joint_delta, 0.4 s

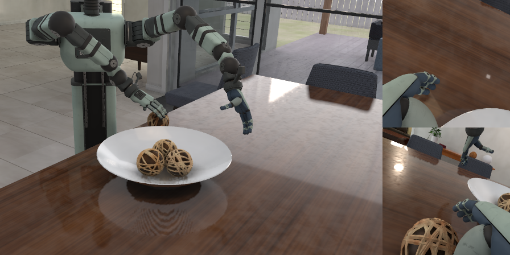R joints 110 -17 55 106 16 37 0, 341 238 79, -15 49 -86, 86 50 13, 81, tips 13 -26 94, 18 104 94, 3 105 95, -11 105 93. L joints 120 25 -16 59 -16 -24 97, 686 453 170, 68 -50 -54, -5 -76 64, 81, tips 13 26 94, 18 -104 94, 3 -105 96, -11 -105 93. Torso joints 675. Camera 1929 -2 669, -90 22 -37, 22 97 5

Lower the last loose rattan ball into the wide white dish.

R397497512449511527421500t500506504i500497502m500498501r500500500 L499500500501500502500500t500500500i500500500m500500499r500500500 T501
